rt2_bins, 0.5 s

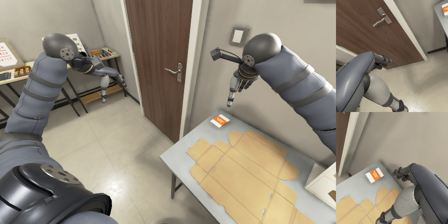R 611 5 358, 0 0 -100, 100 0 0, 96, tips 15 -12 123, 21 106 124, 4 106 125, -13 107 122, -28 104 102. L 422 442 350, 0 0 -100, -100 0 0, 96, tips 15 12 123, 21 -106 124, 4 -106 125, -13 -107 122, -28 -104 102. Base. Head 27 42. Camera 125 39 644, 66 34 -67, 46 -89 0

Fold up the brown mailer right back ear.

0 128 128 128 128 128 128 0 128 128 128 128 128 128 128 128 128 128 128 128 128 128 128 128 128 128 128 128 128 0 128 128 128 128 128 128 128 128 128 128 128 128 128 128 128 122 129 74 128 128
